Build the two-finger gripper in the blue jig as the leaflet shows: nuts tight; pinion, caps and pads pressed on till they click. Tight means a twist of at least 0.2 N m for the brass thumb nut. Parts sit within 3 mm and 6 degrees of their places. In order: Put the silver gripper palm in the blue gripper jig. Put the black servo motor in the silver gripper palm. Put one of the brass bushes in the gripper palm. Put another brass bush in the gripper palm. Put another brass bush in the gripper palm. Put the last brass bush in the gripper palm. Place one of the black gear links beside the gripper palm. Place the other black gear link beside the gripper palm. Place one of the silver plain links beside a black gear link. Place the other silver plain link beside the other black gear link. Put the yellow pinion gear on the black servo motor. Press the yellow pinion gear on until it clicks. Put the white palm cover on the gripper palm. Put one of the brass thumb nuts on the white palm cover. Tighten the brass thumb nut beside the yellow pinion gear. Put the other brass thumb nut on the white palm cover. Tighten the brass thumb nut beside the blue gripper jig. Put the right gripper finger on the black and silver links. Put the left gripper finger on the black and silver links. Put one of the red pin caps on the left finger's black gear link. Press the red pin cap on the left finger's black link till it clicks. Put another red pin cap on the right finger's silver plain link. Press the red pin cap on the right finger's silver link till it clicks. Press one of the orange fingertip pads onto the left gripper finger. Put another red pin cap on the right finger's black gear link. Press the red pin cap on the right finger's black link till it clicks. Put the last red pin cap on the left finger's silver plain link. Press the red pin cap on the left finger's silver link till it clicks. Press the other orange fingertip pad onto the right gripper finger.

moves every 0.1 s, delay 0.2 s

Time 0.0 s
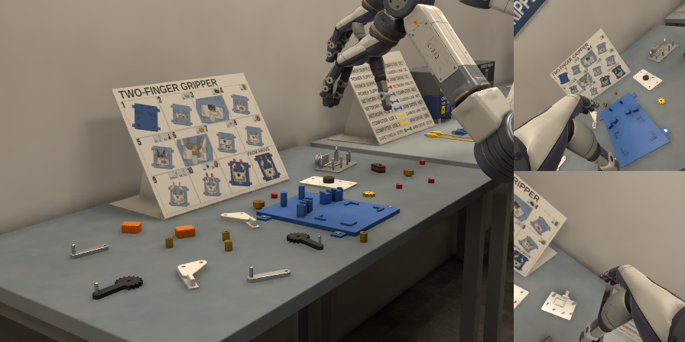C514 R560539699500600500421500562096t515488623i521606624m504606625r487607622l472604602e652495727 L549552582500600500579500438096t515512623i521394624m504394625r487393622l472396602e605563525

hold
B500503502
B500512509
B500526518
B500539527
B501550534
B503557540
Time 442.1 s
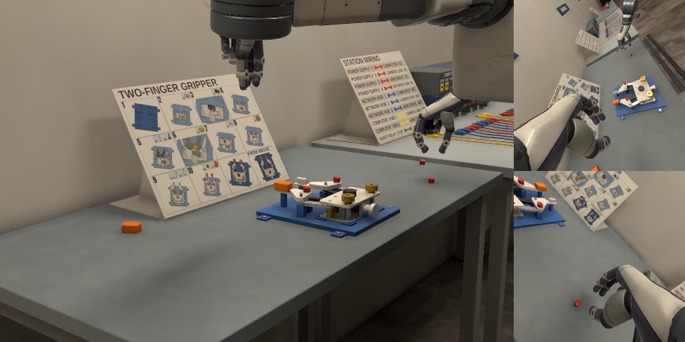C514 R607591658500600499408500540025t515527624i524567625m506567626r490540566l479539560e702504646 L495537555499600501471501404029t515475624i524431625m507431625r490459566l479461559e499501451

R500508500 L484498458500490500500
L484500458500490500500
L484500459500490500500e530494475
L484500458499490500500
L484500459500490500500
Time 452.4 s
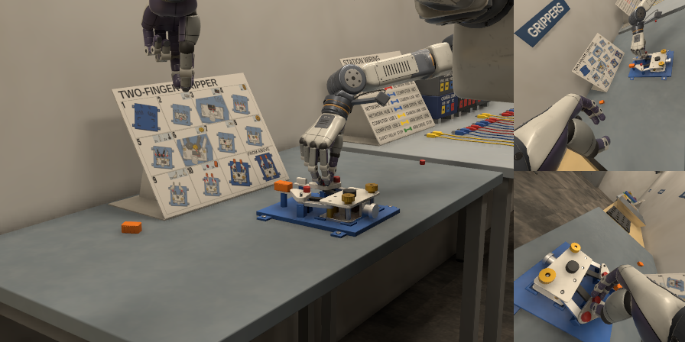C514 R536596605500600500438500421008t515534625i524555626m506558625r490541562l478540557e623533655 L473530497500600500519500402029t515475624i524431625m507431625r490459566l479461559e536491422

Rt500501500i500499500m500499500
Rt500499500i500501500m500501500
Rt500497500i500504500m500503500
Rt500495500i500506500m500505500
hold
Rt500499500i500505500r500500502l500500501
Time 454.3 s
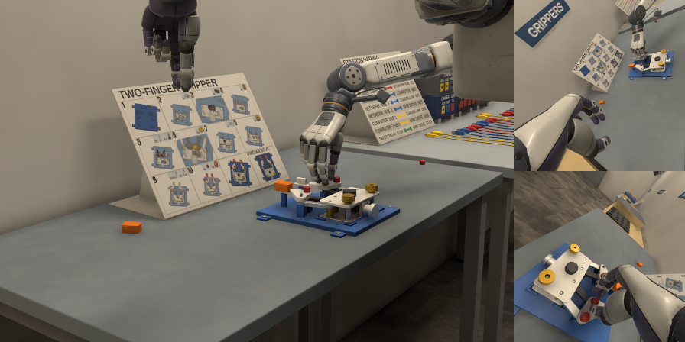C514 R536594605500600500438500421019t515530625i524564626m506564626r490540566l479539559e623533655 L473530497500600500519500402029t515475624i524431625m507431625r490459566l479461559e536491422

R494496493
R493499492
R493501494
R496503497
R498504499
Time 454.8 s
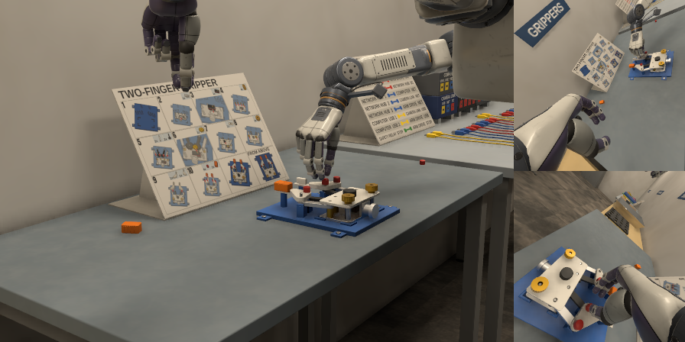C514 R533592603500600500438500421019t515530625i524564626m506564626r490540566l479539559e621532655 L472530497500600500519500402029t515475624i524431625m507431625r490459566l479461559e536491422

R500504500
R500504500
hold
Rt500500499
hold
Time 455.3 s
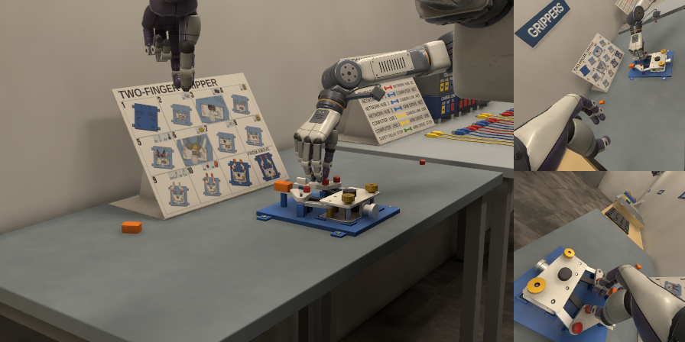C514 R532593602500600500438500421019t515530625i524564626m506564626r490540566l479539559e620532654 L473530497500600500519500402029t515475624i524431625m507431625r490459566l479461559e536491422

hold
hold
R501506500
R501508500
R501510500t500501500
R500512500
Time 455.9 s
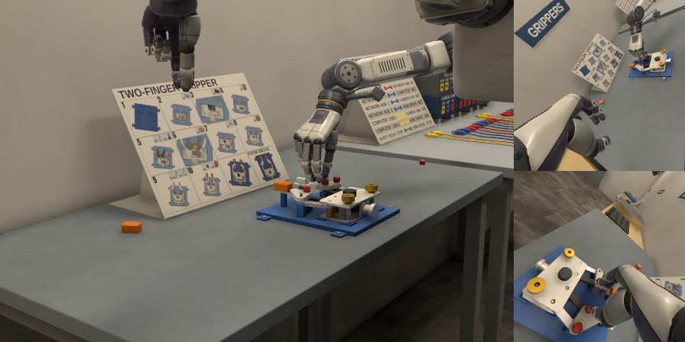C514 R532593602500600500438500421019t515530624i524564626m506564626r490540566l479539559e619532654 L473530497500600500519500402029t515475624i524431625m507431625r490459566l479461559e536491422

hold
R500513500
Rt500502501
R501513500
hold
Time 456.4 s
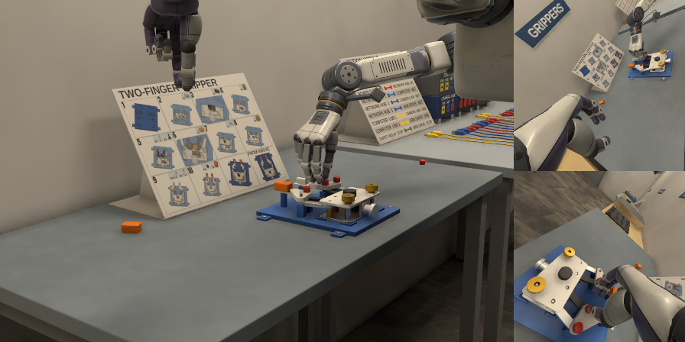C514 R532593602500600501438500421020t516529624i524564626m506564626r490540566l479539559e619533653 L473530497500600500519500402029t515475624i524431625m507431625r490459566l479461559e536491422

hold
Rt499503500
R501511500t499498500i500503500m500504499
R501507500
R502499501t499497500i500503500m500503500
R504487504499501500500
R510481512499503500500t499497501
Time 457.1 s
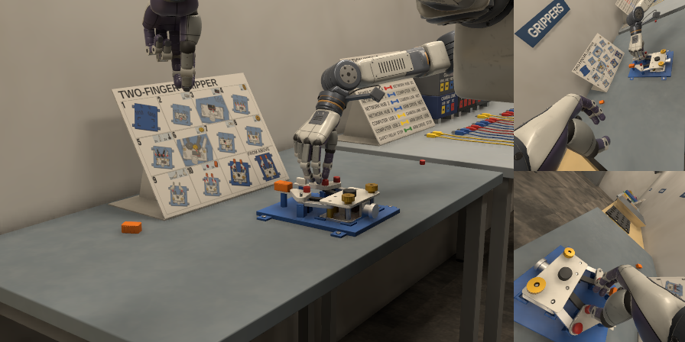C514 R532593602500600501438501421023t515529624i524566626m507567625r490540566l479539559e619533653 L473530497500600500519500402029t515475624i524431625m507431625r490459566l479461559e536491422

R517483522499505501500t500499500e524487513
R526493533499507500500
R532498542500509500500
R535500547500510500500
R536500548500510500500
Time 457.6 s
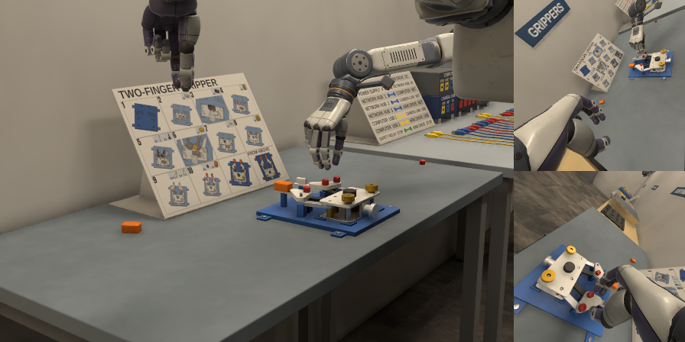C514 R540587612500600500433500426026t514526624i524567626m507568625r490540566l479539559e628529658 L473530497500600500519500402029t515475624i524431625m507431625r490459566l479461559e536491422

R537500548500510500500
R536500548500510500500e547488503
R537501548500511500500e545486501
R537501549500511499500e542486499
R537501549500511499500e541489496
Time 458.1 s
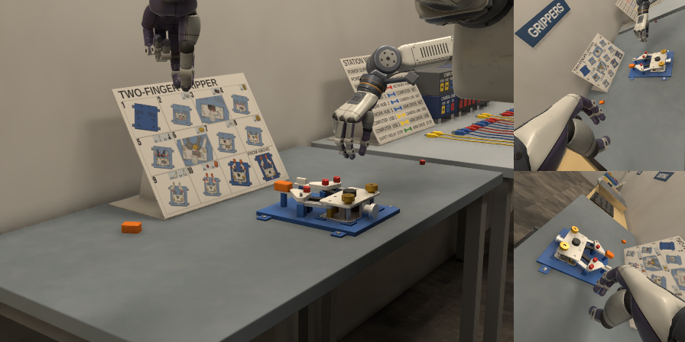C514 R557587635500600500421500438026t514526624i524567626m507568625r490540566l479539559e652525662 L473530497500600500519500402029t515475624i524431625m507431625r490459566l479461559e536491422

R536500549500510500500e536489495
R536500548500510500500e533489494
R537500548500510500500e531489493
R537500549500511500500e527490493
R537500549500511500500e524490493
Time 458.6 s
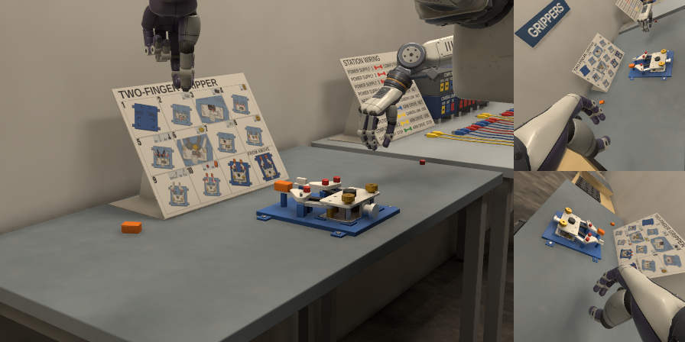C514 R575587658500600500411500453026t514526624i524567626m507568625r490540566l479539559e671519660 L473530497500600500519500402029t515475624i524431625m507431625r490459566l479461559e536491422

R536501548500510499500
R536502548500510499500
R536506548500510500500
R537512549500511500500
R536519547500510500500
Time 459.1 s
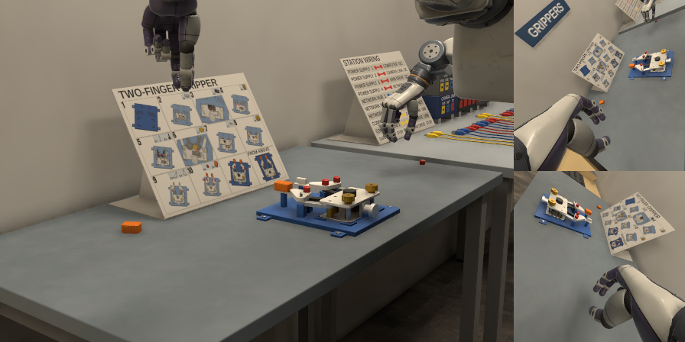C514 R591588679500600500405500468026t514526624i524567626m507568625r490540566l479539559e682515657 L473530497500600500519500402029t515475624i524431625m507431625r490459566l479461559e536491422

R536525547501510500500
R531526541501509500500
R524522532501507500500e492508502
R515514520500505499500
R508507511
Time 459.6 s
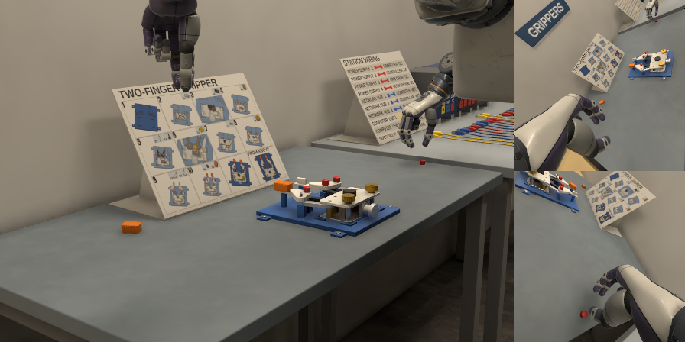C514 R608596702500600500401500484026t514526624i524567626m507568625r490540566l479539559e683517655 L473530497500600500519500402029t515475624i524431625m507431625r490459566l479461559e536491422

hold
hold
hold
hold
hold
hold
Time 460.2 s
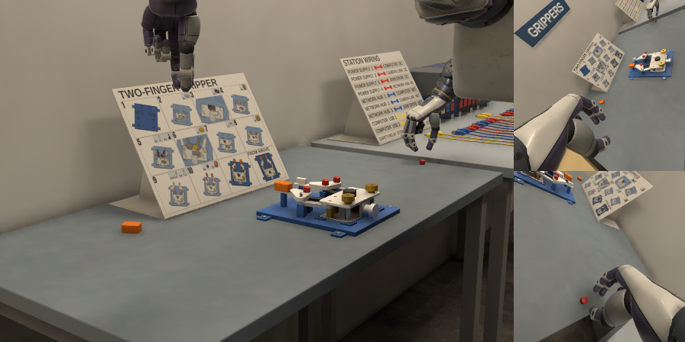C514 R612600708500600500401500489026t514526624i524567626m507568625r490540566l479539559e681519656 L473530497500600500519500402029t515475624i524431625m507431625r490459566l479461559e536491422

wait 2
R500504497
R501508494
R501512492
R501512493
R500512495
R500512498
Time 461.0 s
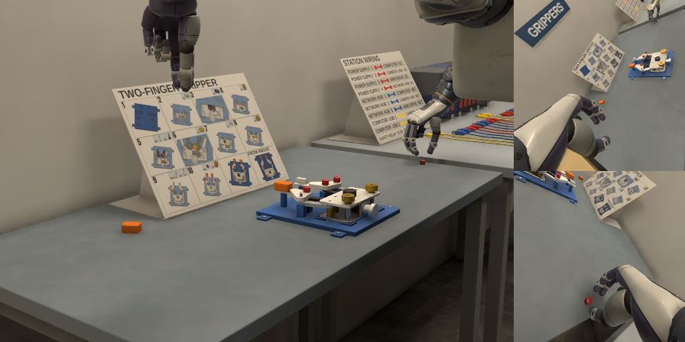C514 R612603705500600500401500489026t514526624i524567626m507568625r490540566l479539559e682519655 L473530497500600500519500402029t515475624i524431625m507431625r490459566l479461559e536491422

R500510500
R500508501
R500506500
R500505499
hold
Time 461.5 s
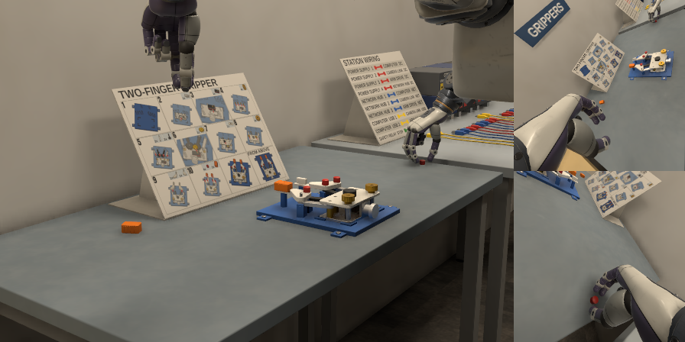C514 R612608705500600500401500489026t514526624i524567626m507568625r490540566l479539559e681522655 L472530497500600500519500402029t515475624i524431625m507431625r490459566l479461559e536491422

R500501500
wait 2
Rt501505500i500495500m500495500
hold
Rt500505500i500494500m500495500
Rt500504500i500494500m500495500
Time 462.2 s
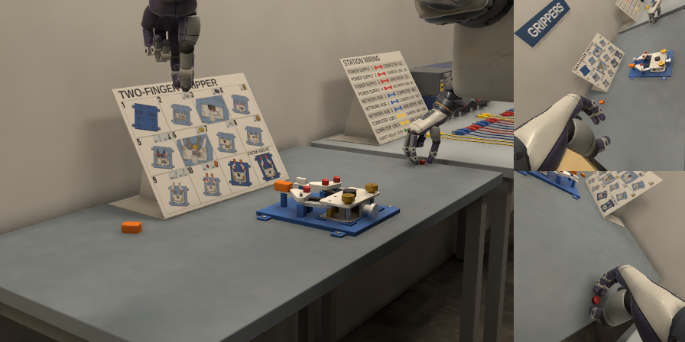C514 R612609705500600500401500489021t515529624i524565626m507565626r490540566l479539559e680522655 L473530497500600500519500402029t515475624i524431625m507431625r490459566l479461559e536491422

Rt500504500i500494500m500495500
Rt500504500i500494500m500494500
Rt499500500i500494500m500494500
Rt500503499i500498499m500498499
Rt500505499r500501498l500500499
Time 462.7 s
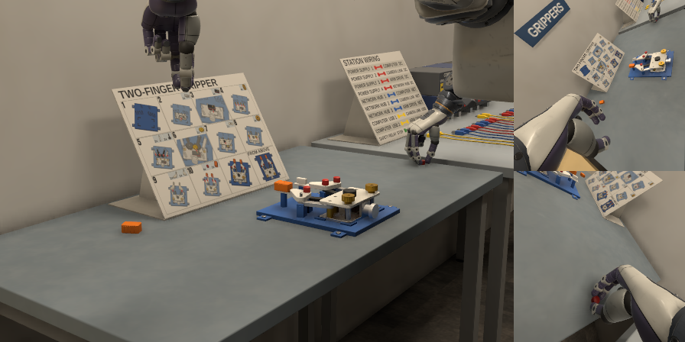C514 R612609705500600500401500489009t515533625i524557626m507558626r490540566l479539559e680522655 L472530497500600500519500402029t515475624i524431625m507431625r490459566l479461559e536491422

Ri499500499l500500498
Rr500500497
Rl500500498
hold
hold
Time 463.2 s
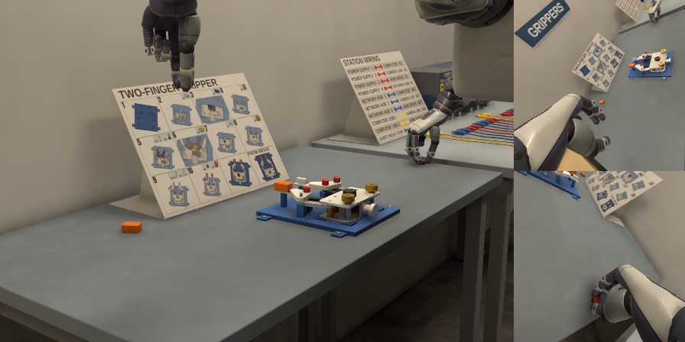C514 R613609705500600500401500489009t515533625i524557626m507558626r491540563l479539557e681522655 L473530497500600500519500402029t515475624i524431625m507431625r490459566l479461559e536491422

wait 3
R500499500
R500497500
R500494500
R499490500
R498479498
R495468494
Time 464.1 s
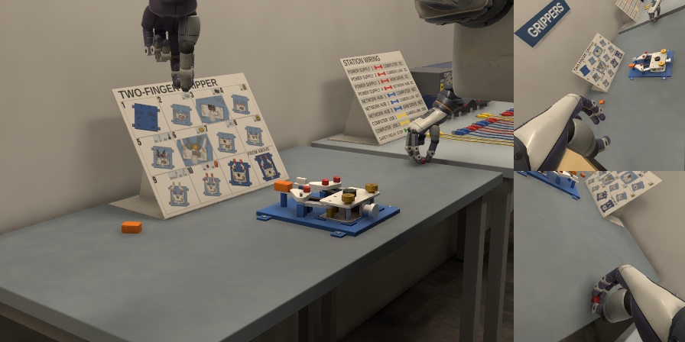C514 R612608705500600500401500489009t515534625i524557626m507558626r491540562l479539556e681522655 L472530497500600500519500402029t515475624i524431625m507431625r490459566l479461559e536491422

R489460485
R480460473
R472468463
R467478456
R464490453e500495501
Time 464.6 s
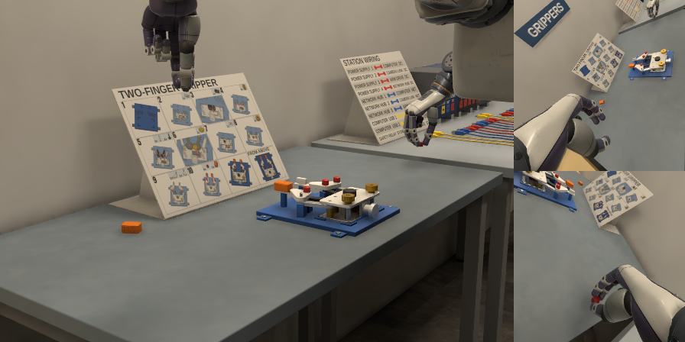C514 R608593699500600500401500489009t515534625i524557626m507558626r491540562l479539556e687514654 L473530497500600500519500402029t515475624i524431625m507431625r490459566l479461559e536491422

R463496452500499501500t501504498r499501499e494498504
R463500451
R463500451
R463500451
R463500452
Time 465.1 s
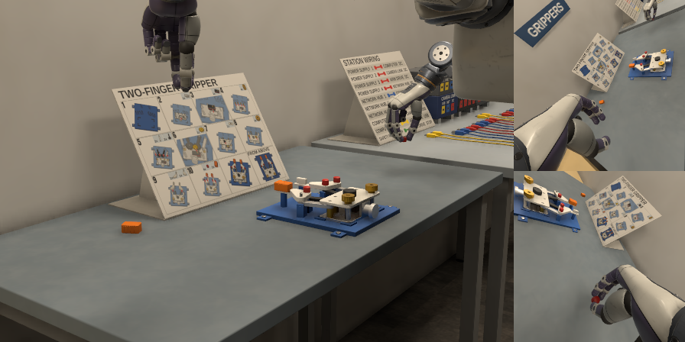C514 R592588677500600501401500488009t515534624i524557626m507558626r490541562l479539556e687512655 L473530497500600500519500402029t515475624i524431625m507431625r490459566l479461559e536491422

R463500452
R463500451
R463500451499499500500e467514508
R463500451
R463500452
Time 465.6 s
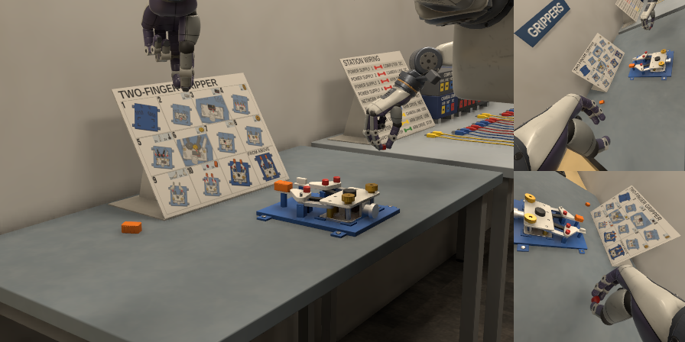C514 R574588654500600500401500488009t515534624i524557626m507558626r490541562l478539556e676518658 L473530497500600500519500402029t515475624i524431625m507431625r490459566l479461559e536491422

R463501451
R463500451
R463499451
R464500452e450520495
R463500451501499500500
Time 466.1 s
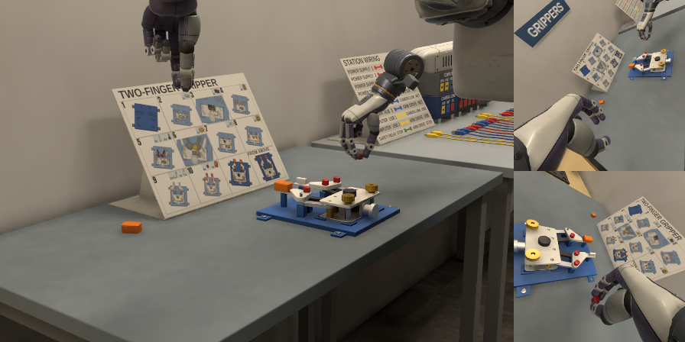C514 R556588630500600499401500487009t515534624i524557626m507558626r490541562l478539556e657527660 L473530497500600500519500402029t515475624i524431625m507431625r490459566l479461559e536491422

R463500452
R463500452
R464500452
R464500452
R466501454
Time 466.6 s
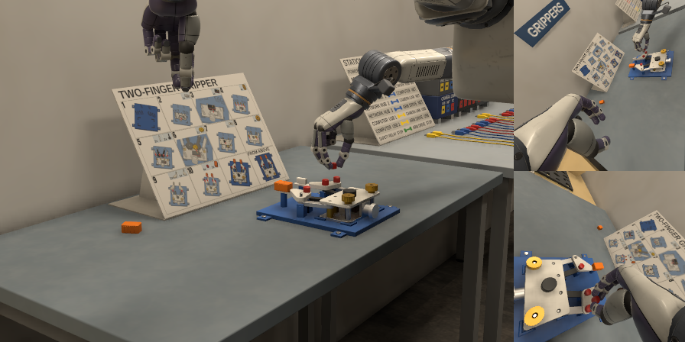C514 R538588607500600500401500486009t515534624i524557626m507558626r490541562l478539556e632537655 L472530497500600500519500402029t515475624i524431625m507431625r490459566l479461559e536491422

R469504459e458509475
R477508470500499501500
R485511480
R493511491
R498506497
